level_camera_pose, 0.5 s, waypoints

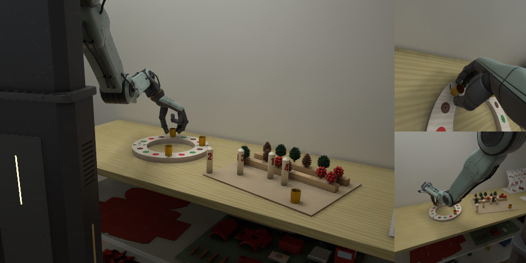R -105 450 1678, 0 100 0, 95 0 31, 34, tips 15 30 148, 31 82 150, 8 83 150, -13 50 71. Base. Camera 506, 0 26 96, 100 -1 0
R474613670500600500595500531034t500500500i500500500m500500500r500500500 B500500500

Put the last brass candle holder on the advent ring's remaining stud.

R475604668500600500595500530039t504497501i500503500m500501500r500499508 B500500499
